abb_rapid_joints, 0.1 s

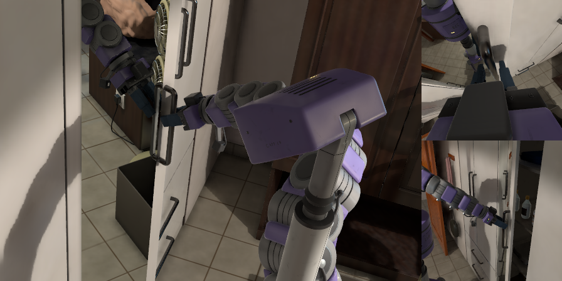R joints -1 10 27 21 9 7 -72, 704 -120 1202, 76 29 -58, 35 -94 -1, 33. Torso joints 178. Base. Camera -460 664 2244, 62 -49 -62, -54 -83 11
MoveAbsJ [-1.4,9.7,26.7,21.5,8.8,7.2,-72.1], vmax, fine, tool0;
g_MoveTo 33.5;
Set_torso [177.9];
Set_base [0.0,0.0,0.0];

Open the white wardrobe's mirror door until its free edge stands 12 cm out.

MoveAbsJ [-1.5,9.8,26.6,21.3,9.0,7.4,-71.9], vmax, fine, tool0;
g_MoveTo 37.7;
